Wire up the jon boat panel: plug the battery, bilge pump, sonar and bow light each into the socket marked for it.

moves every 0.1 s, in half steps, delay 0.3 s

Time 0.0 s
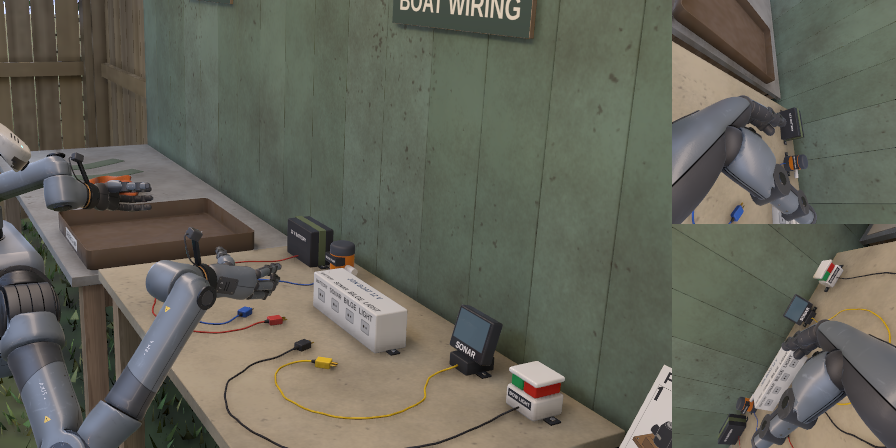C516 R459634658507501600594532493096t517487622i529606624m506607625r482607621e397691562 L383628773598496521518459411096t517513622i529394624m506393625r482393621e260643758

hold
R500494500 L500494500
R500482500e500482500 L500482500e500482500
R500466500e498466500 L500466500e500464500
R500454500e502454500 L500454500e500456500
R498450500e506452501 L498450498e502456502
R500450500e506454501 L500450500e502456500
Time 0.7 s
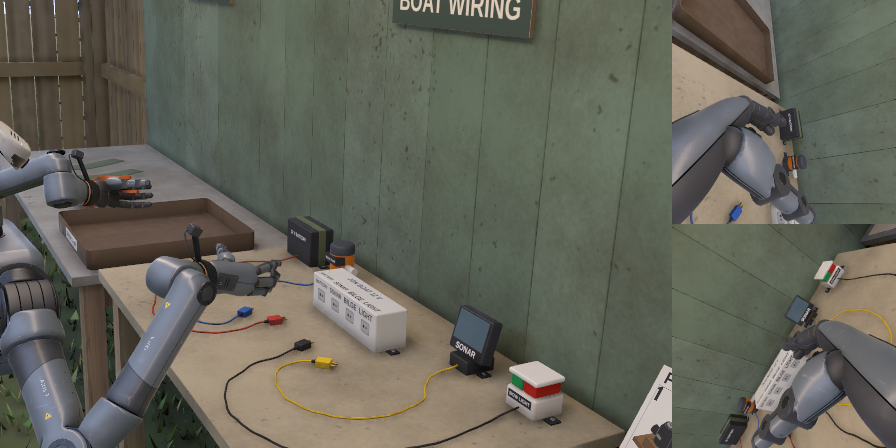C516 R459630659507501600594532493096t517487622i529606624m506607625r482607621e397687562 L383624773598496521518459411096t517513622i529394624m506393625r482393621e260639758

R500454500e502456500 L500454500e500456500
R500458500e498458500 L500458500e500458500
R500464500e492462499 L500464500e498460498
R500476500e488472499 L500476500e496466498
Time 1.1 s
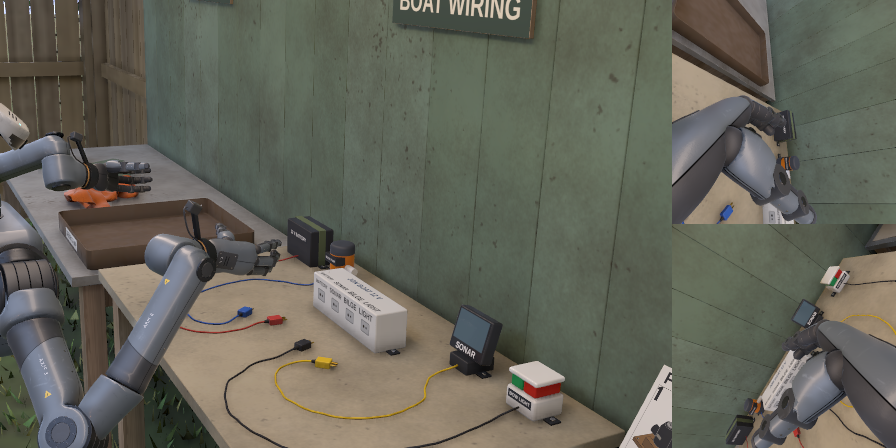C516 R459620659507501600594532493096t517487622i529606624m506607625r482607621e399677562 L383614773598496521517459410096t517513622i529394624m506393625r482393621e260629758

hold
R500500500
hold
hold
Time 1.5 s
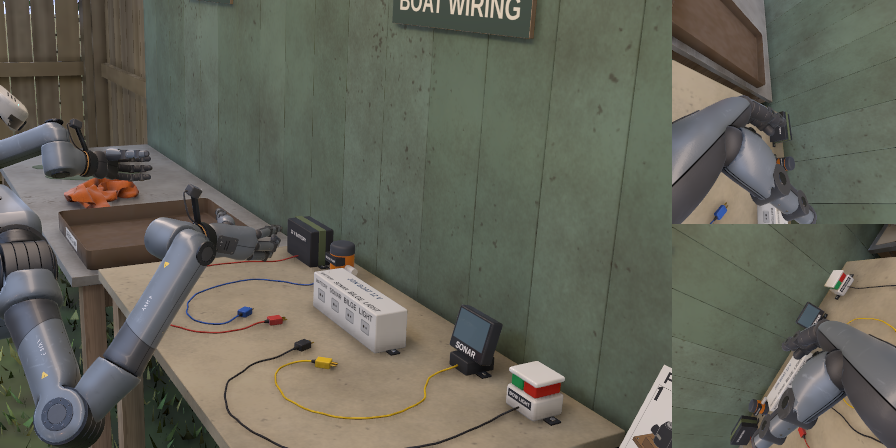C516 R459614658507501600594532493096t517487622i529606624m506607625r482607621e397671562 L383608773598496521517459410096t517513622i529394623m506393625r482393621e260623758

hold
B500500498
B502500492
B504500481
R502500498 B507500468
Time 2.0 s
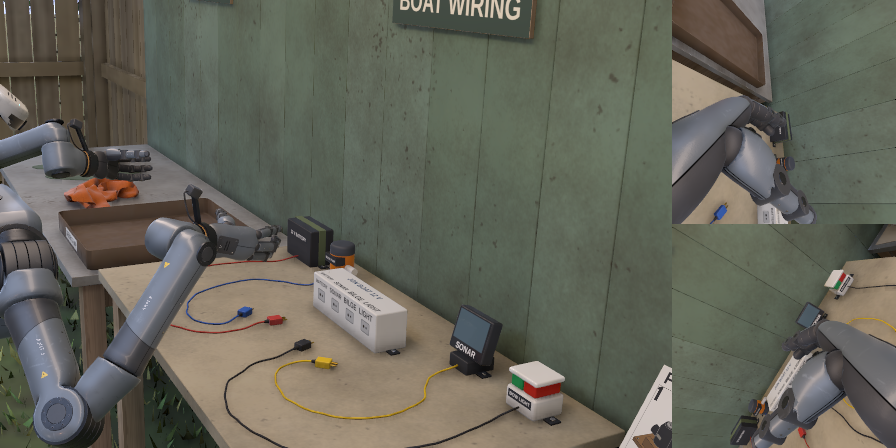C516 R459614659507501600594532493096t517487622i529606624m506607625r482607621e397671562 L383608773598496521518459411096t517513622i529394624m506393625r482393621e260623758

B509500457
L506500499 B511499448
B513499440
R500500496 B515499433
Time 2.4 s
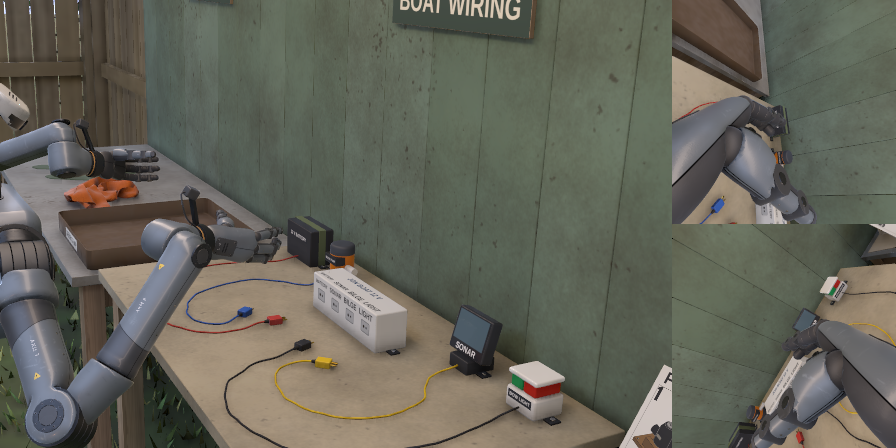C516 R461614650513501599594532487096t517487622i529606624m506607625r482607621e392671557 L393608770599496514512459410096t517513622i529394623m506393625r482393621e272623764

L500500498 B516499428
L502500498 B517499424
B517499421
B518499420
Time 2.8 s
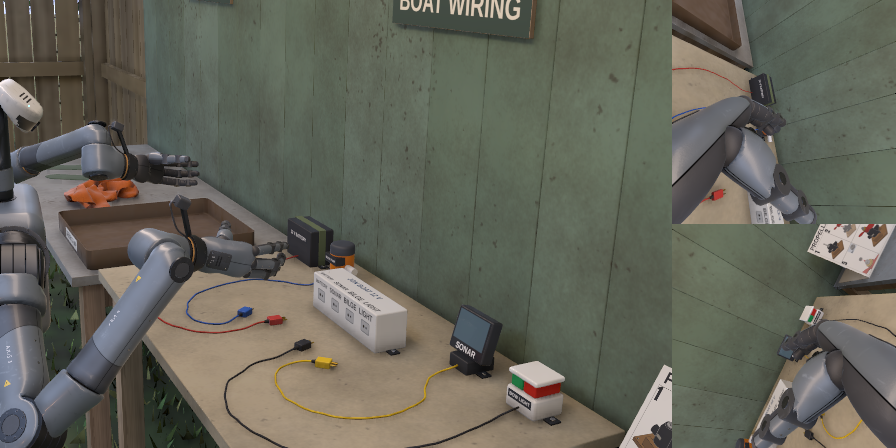C516 R465614623534501594589532468096t517487622i529606624m506607625r482607621e379671548 L424608755600496493492459409096t517513622i529394623m506393625r482393621e301622774

B518499421
B517499423
B515499427
B514499433
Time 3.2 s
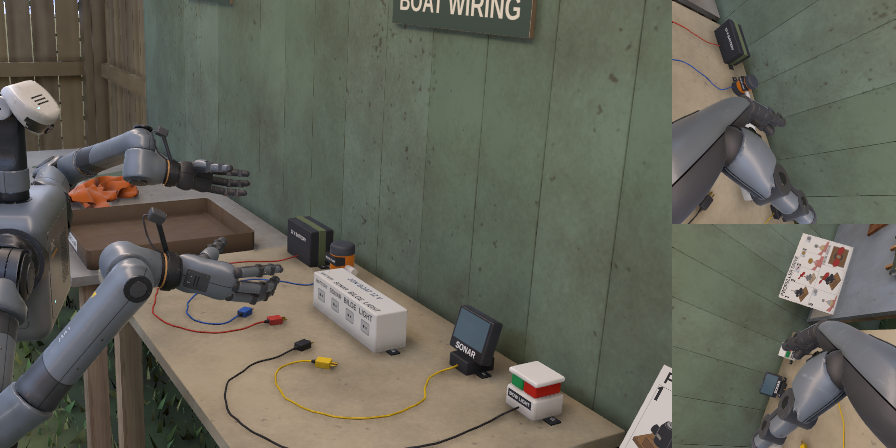C516 R464614597552501585580532450096t517487622i529606624m506607625r482607621e362671541 L451608734596496473474459413096t517513622i529394623m506393625r482393621e339622779

B513499442
B512499450
R500500502 L498500502 B509499460
B507499470
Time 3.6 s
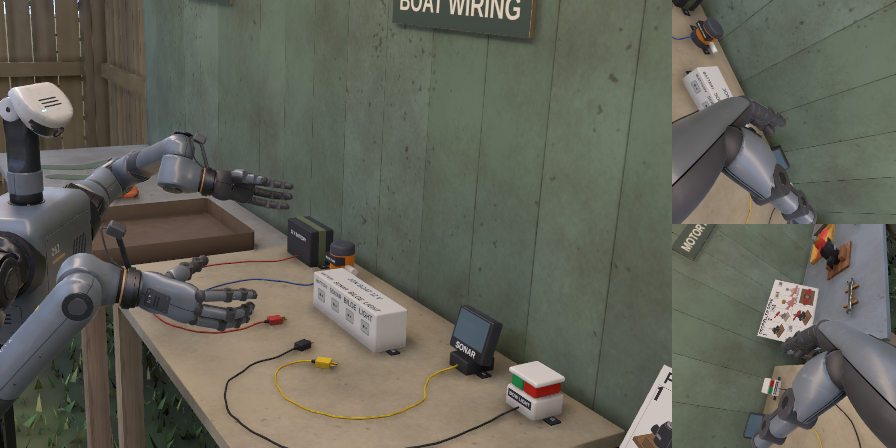C516 R455614568571501571567532433096t517487622i529606623m506607625r482607621e345671538 L474608705587496451454459421096t517513622i529394623m506393625r482393621e372622775

R500498504 B504500482
L496498504 B502500492
hold
L498500504
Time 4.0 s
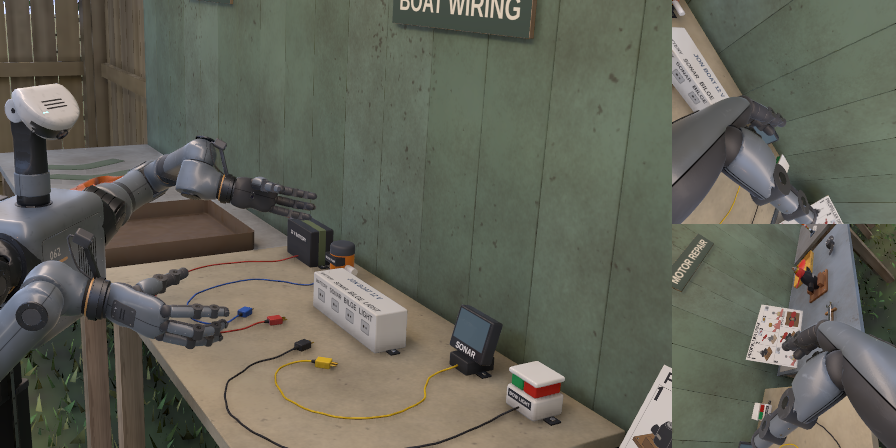C516 R451615558577501564560532427096t517487622i529606623m506607625r482607621e337671537 L482608692582496443447459426096t517513622i529394623m506393625r482393621e387622771

R500500502
hold
hold
hold
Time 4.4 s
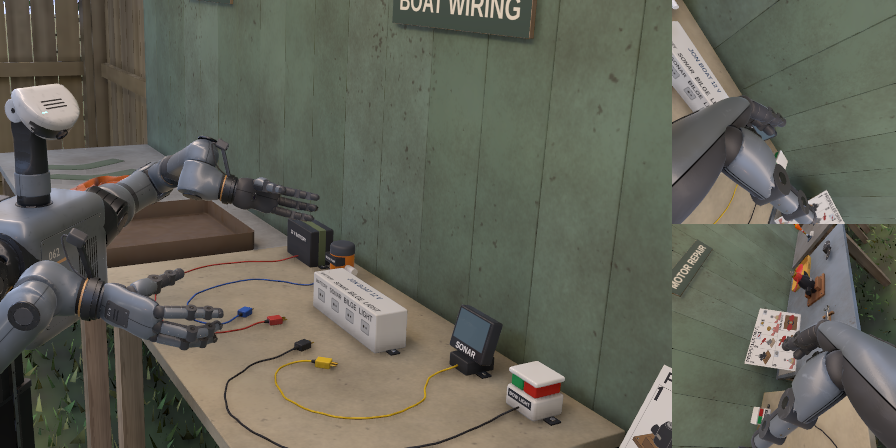C516 R450614557577501563560532426096t517487622i529606623m506607625r482607621e337671537 L482608691582496443446459426096t517513622i529394623m506393625r482393621e387623771

hold
hold
Lr500501500
Lr502518501
Lr504547491
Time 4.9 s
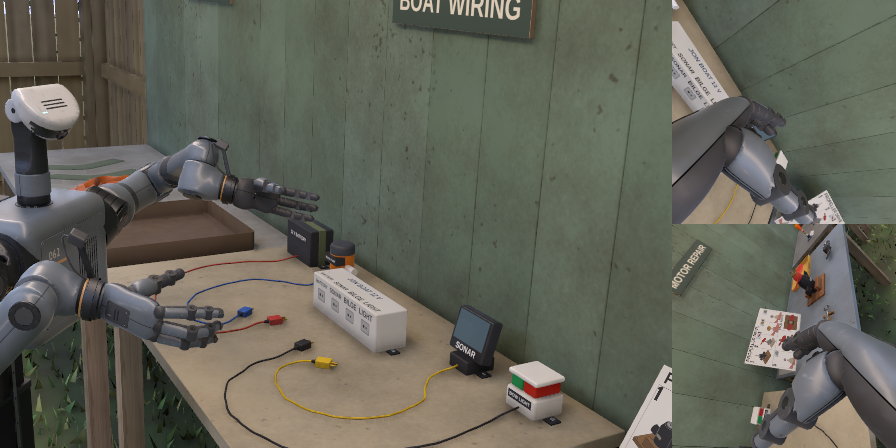C516 R450614557577501563560532426096t517487622i529606623m506607625r482607621e337671537 L482608691582496443446459426096t517513622i529394623m506393625r482393621e387623771

Lr505563462
Lr503547446
Lr501521456
hold
Lr500500494
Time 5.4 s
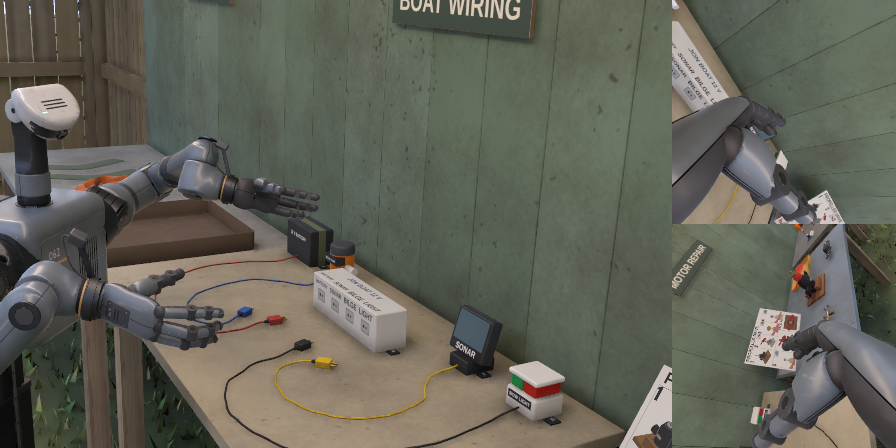C516 R450614557577501563560532426096t517487622i529606623m506607625r482607621e337671537 L482608691582496443446459426096t517513622i529394623m506393625r487451600e387623771

L502502502t500498501i500502501m500502500
L509516511501498508500t500493502i499507501m500508500
L520534524504494517500t500489502i499511501m500512500
L530554539507490525500t500490501i499512500m500512500
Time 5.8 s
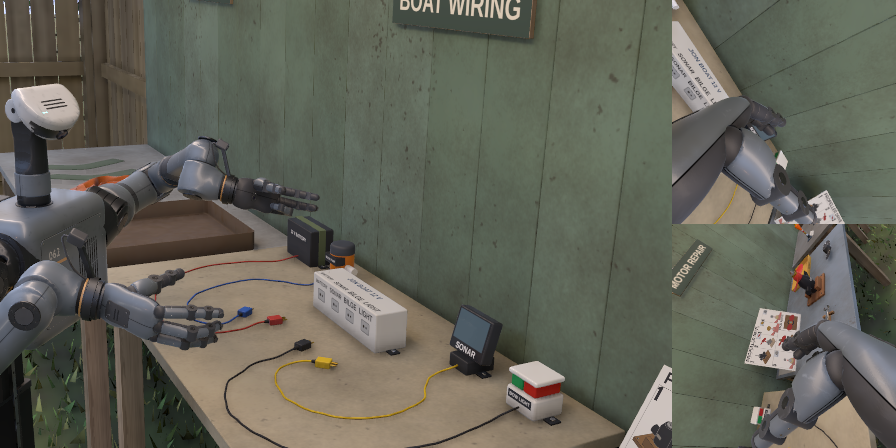C516 R450614557577501563560532426096t517487622i529606623m506607625r482607621e337671537 L482609691582496443446459426096t517513622i529394624m506393625r487460567e387623771

L535570550509488531500t500488500i499511500m500512500
L532578556511488533500t500490500i499512500m500512500
L526578557513486533500t500490500i499512500m500512500
L516578556515484534500t500488500i499512500m500512500e504472498
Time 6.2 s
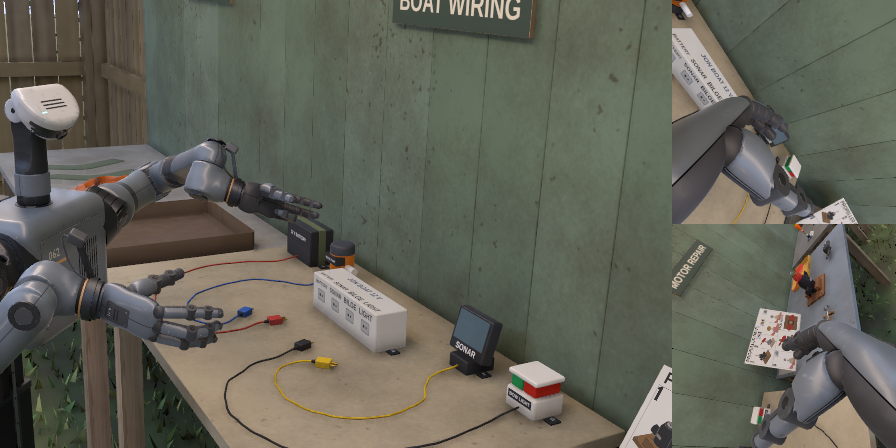C516 R450614557577501563560532426096t517487622i529606623m506607625r482607621e337671537 L487618698584510447457455422079t517502624i528407625m506406625r487460567e386622771

L508580555515484534500t500489500i500505500m500505500e506470497
L502580557515482532500t500491500i500505500m500505500
L496580558515482530500t500499500
L486582559515480528500t501488498i499510499m500509498r500500498
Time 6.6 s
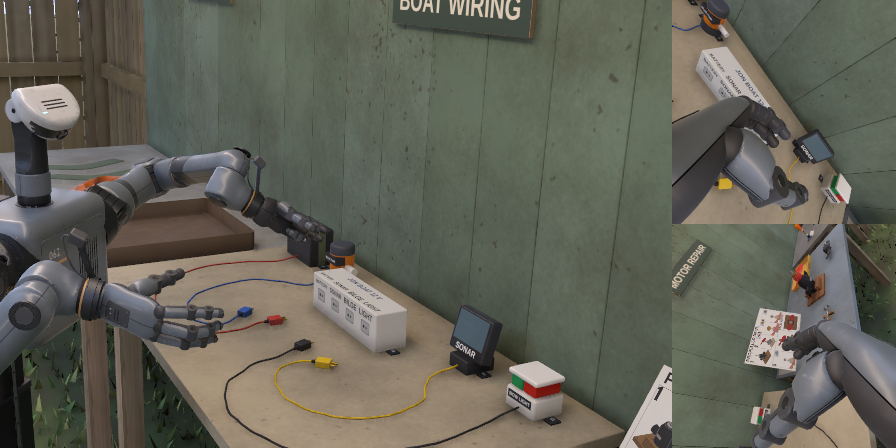C516 R450614557577501563560532426096t517487622i529606623m506607625r482607621e337671537 L492638712583539460479455413049t517487624i526422625m506421625r487460567e387617771

L478582558515478528500t500499500i500501500m500502500r500501500
L470580557515476528500t500490498i500504499m500505499r500500499
L464578559515474526500t499504500i500496500m500497501r500500501
L458576556516474524500
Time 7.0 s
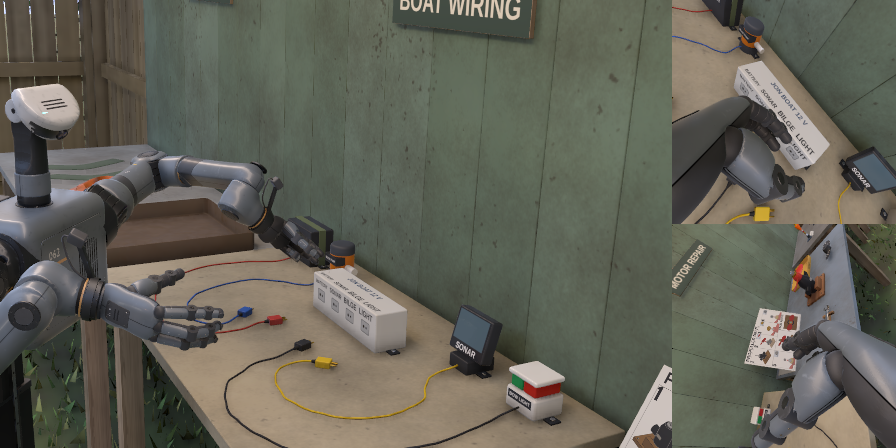C516 R450614557577501563560532426096t517487622i529606623m506607625r482607621e337671537 L490655724578557475498462407036t517480623i526428624m506426624r487460566e388614770

L454574556514472524500e519470490
L450570555514472524500e523466488
L444570553514472524500
L441568550514470522500
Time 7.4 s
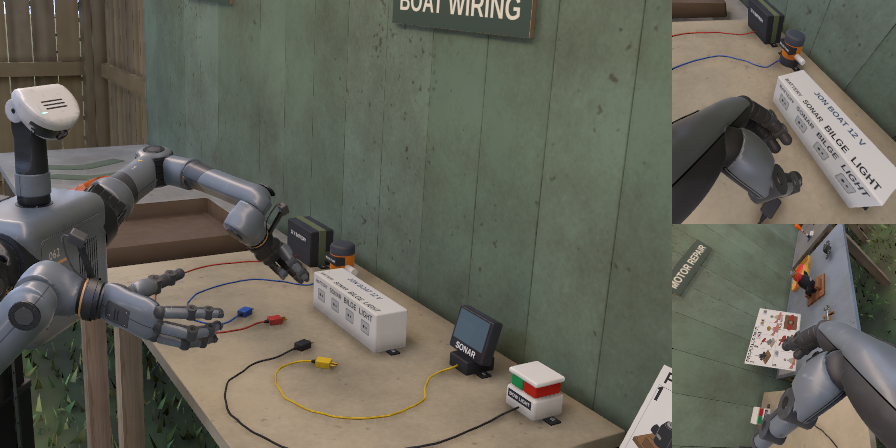C516 R450614557577501563560532426096t517487622i529606623m506607625r482607621e337671537 L481672737568573496522475406039t517481623i526425624m506425624r487460567e391609769

L439564546512470521500
L452548535508476517500
L467532523505484513500e531476477
L481516510503492506500
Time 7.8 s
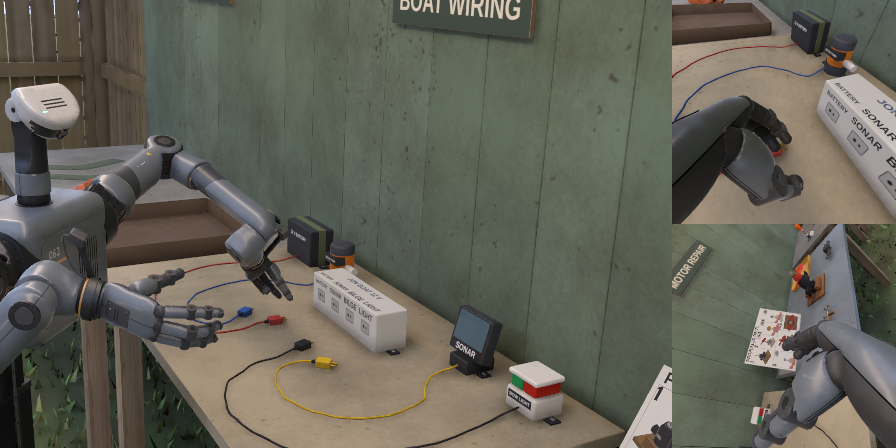C516 R450614557577501563560532426096t517487622i529606623m506607625r482607621e337671537 L469688749554582518545490411041t517482623i526425624m506424625r487460567e399601764

hold
hold
hold
hold
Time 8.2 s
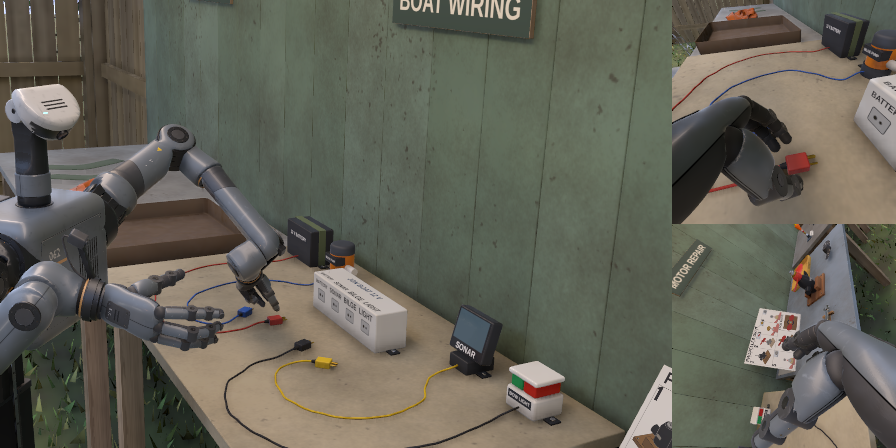C516 R450614557577501563560532426096t517487622i529606623m506607625r482607621e337671537 L462694754546585527554497416041t517482623i526425624m506424625r487460567e404597761

hold
L502498502
L499498506
L499498508500500502500e494498503
L499496510500498502500e498494500
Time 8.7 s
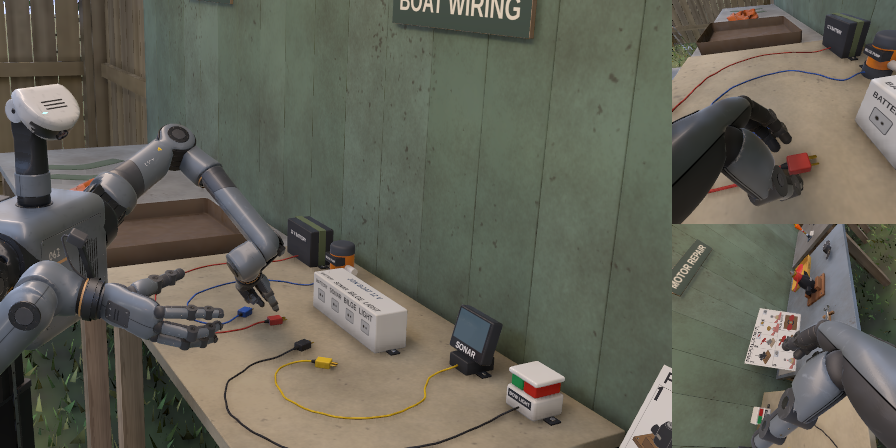C516 R450614557577501563560532426096t517487622i529606623m506607625r482607621e337671537 L462693754546585526554497416041t517482623i526425624m506424625r487460567e403597761

L501496510500498502500e498496500
L501498512500498504500e494502503
L501496512500498504500e491500505
L499498512500498504500e493502505
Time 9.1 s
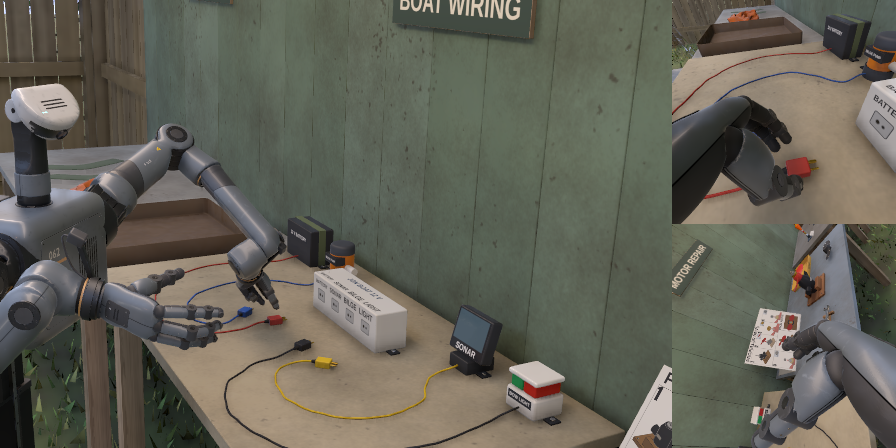C516 R450614557577501563560532426096t517487622i529606623m506607625r482607621e337671537 L462693756544586526555497417041t517482623i526425624m506424625r487460567e402597761

L499500510498498504500e493504505
L499500510498498504500e491506505
L499500506497498506500e493506505
L500502502495500506500e496506504
